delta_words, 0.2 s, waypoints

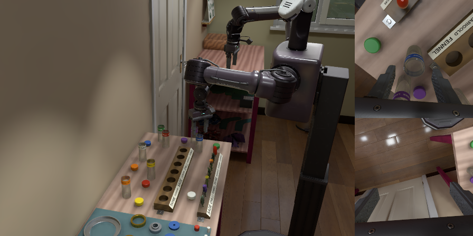R 299 546 1744, 0 100 0, -41 0 -91, 110. L 119 791 1451, 0 100 0, -89 0 -45, 56. Base. Camera 912, 0 44 90, 100 -1 0

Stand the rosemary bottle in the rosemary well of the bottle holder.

R away 1 L left 1 down 11 tipaway 0 B501500500
